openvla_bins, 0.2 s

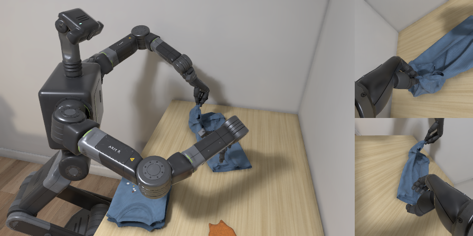R 169 144 1057, 1 84 54, -2 -54 84, 47, tips 15 16 124, 21 78 125, 4 78 125, -12 78 121, -28 80 109. L 109 -72 1329, -10 85 52, -99 -2 -16, 0, tips 14 -40 125, 22 -53 126, 5 -50 125, -13 -47 121, -27 -48 110. Base. Camera 791, -1 -84 -54

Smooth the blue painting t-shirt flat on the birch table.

128 128 128 128 128 128 124 128 128 128 128 128 128 128 128 128 128 128 128 128 128 128 137 131 131 128 130 139 0 128 128 128 128 128 128 128 128 128 128 128 128 128 128 128 128 128 128
